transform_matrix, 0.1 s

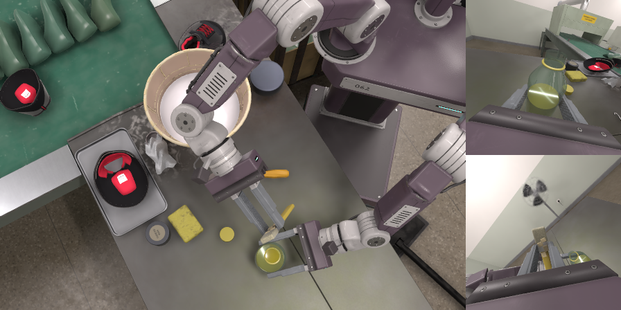R 542 -246 304, 54 74 -40, 53 -66 -53, 25. L 586 -221 53, 45 -78 -43, -87 -50 0, 70. Camera 674 -281 1192, -27 -8 -96, -27 96 -1
right matrix: 0.661 0.525 0.536 0.542 -0.076 -0.664 0.744 -0.246 0.747 -0.533 -0.399 0.304; gripper: 0.025
left matrix: 0.214 -0.866 0.451 0.586 -0.370 -0.499 -0.783 -0.221 0.904 0.000 -0.427 0.053; gripper: 0.070

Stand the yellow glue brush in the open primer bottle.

right matrix: 0.400 0.701 0.591 0.559 0.031 -0.655 0.755 -0.236 0.916 -0.283 -0.284 0.312; gripper: 0.000
left matrix: 0.213 -0.867 0.451 0.586 -0.369 -0.499 -0.784 -0.221 0.905 0.000 -0.426 0.054; gripper: 0.059
